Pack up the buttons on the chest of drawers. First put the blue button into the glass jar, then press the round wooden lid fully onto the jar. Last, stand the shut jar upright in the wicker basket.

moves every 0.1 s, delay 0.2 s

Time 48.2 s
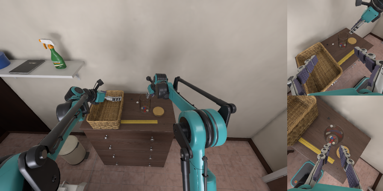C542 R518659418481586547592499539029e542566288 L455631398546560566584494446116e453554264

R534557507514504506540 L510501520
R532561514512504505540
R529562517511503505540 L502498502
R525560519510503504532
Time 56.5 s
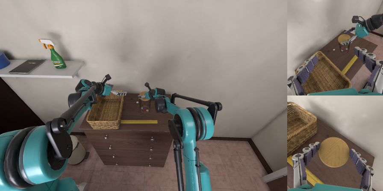C542 R505670436467566568590500544098e539578303 L461632408550559564579500439116e452557271

R501505499
R501506499
R501507499
hold
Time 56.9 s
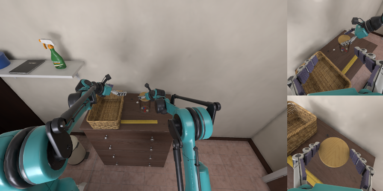C542 R505671437467566568590500544098e539579304 L461632408550559564579500439116e452557272

R501499500500500500500
R501499499499500500500
hold
hold
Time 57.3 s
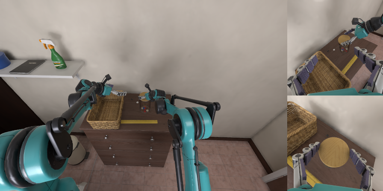C542 R505671437467565568590500544098e539579304 L461632409550559564579500439116e452557272

hold
hold
R501498499500500500500
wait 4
R501498499500500500518
hold
hold
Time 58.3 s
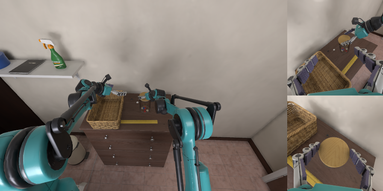C542 R505671437467565568590500544098e539579303 L461632408550559564579500439116e452557271

hold
hold
hold
hold
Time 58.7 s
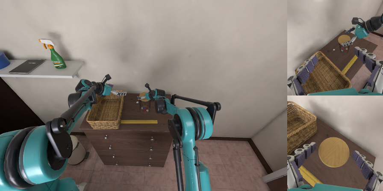C542 R505671437467566568590500544116e539579303 L461632408550559564579500439116e452557271

hold
R502492494
R505485490
R508473483
R512464478 L502498498
R517460472 L508502502500499500500
R524461468 L517507506499498501500
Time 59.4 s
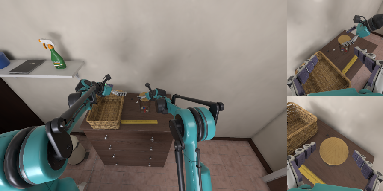C542 R506667434467566568590500544116e540574298 L461632408550559564579500439116e452557271

R534469463501501501500 L531515513498496501500
R542478461502502501500 L543522519498495502500
R549484459503503501500 L552527523498494502500
R551487458503503501500 L557530526497493503500
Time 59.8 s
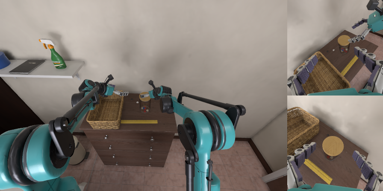C542 R514655424467565568590500543116e544565287 L466635411548560564581499441116e454558275

R552488458503503501500 L558531526497493503500
R551489458503502501500 L558531527497493503500
R549489460503502501500 L556532527497493502500
R545490462503502501500 L552533527498494502500
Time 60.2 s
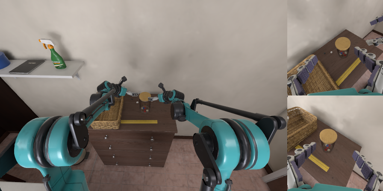C542 R530651411469562571591500540116e548559275 L483645420542563565585500447116e458561284

R536492469502502501500 L544535527498495501500
R526494477502502501500 L534535526499496501500
R515496487 L523532522
R507497493 L514526517
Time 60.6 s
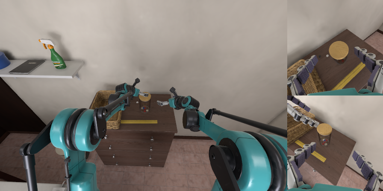C542 R543649400469560574592500539116e551556266 L499656429536566566588500452116e465569295

L507516510
hold
hold
hold
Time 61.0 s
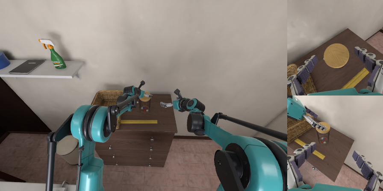C542 R546648398470559575593500538116e551555264 L504665434535566566589500454116e467573301

hold
hold
hold
hold
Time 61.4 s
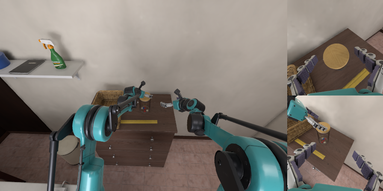C542 R546648398470559575593500538116e551555265 L504665434535566567589500454116e467574301

hold
hold
hold
R498499499 L498498499
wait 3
